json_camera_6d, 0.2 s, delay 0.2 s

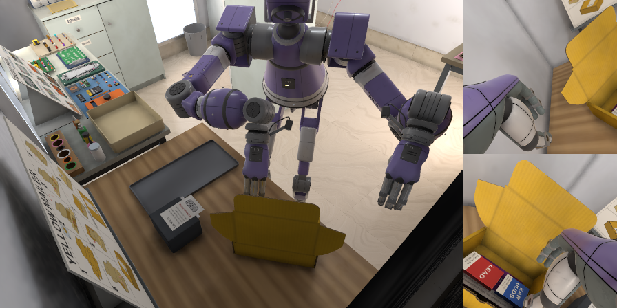R 81 104 892, 6 78 62, -19 62 -76, 58, tips 15 10 124, 21 83 125, 4 83 125, -12 84 122. L 365 99 755, -3 81 58, 52 -49 71, 30, tips 15 -24 124, 21 -70 125, 4 -69 125, -13 -70 121. Base. Camera 883, -8 -70 -71
{"right": {"position": [0.081, 0.104, 0.892], "rotation": [0.981, 0.071, -0.183, -0.187, 0.616, -0.765], "gripper": 0.058, "thumb": [0.015, 0.010, 0.124], "index": [0.021, 0.083, 0.125], "middle": [0.004, 0.083, 0.125], "ring": [-0.012, 0.084, 0.122]}, "left": {"position": [0.365, 0.099, 0.755], "rotation": [-0.856, -0.324, 0.402, 0.515, -0.485, 0.706], "gripper": 0.030, "thumb": [0.015, -0.024, 0.124], "index": [0.021, -0.070, 0.125], "middle": [0.004, -0.069, 0.125], "ring": [-0.013, -0.070, 0.121]}, "base": [0.000, 0.000, 0.000]}

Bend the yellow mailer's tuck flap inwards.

{"right": {"position": [0.077, 0.036, 0.873], "rotation": [0.989, 0.036, -0.141, -0.139, 0.517, -0.845], "gripper": 0.058, "thumb": [0.015, 0.010, 0.124], "index": [0.021, 0.083, 0.125], "middle": [0.004, 0.083, 0.125], "ring": [-0.012, 0.084, 0.122]}, "left": {"position": [0.365, 0.099, 0.755], "rotation": [-0.856, -0.323, 0.403, 0.515, -0.485, 0.706], "gripper": 0.030, "thumb": [0.015, -0.025, 0.124], "index": [0.021, -0.070, 0.125], "middle": [0.004, -0.069, 0.125], "ring": [-0.013, -0.070, 0.121]}, "base": [0.000, 0.000, 0.000]}
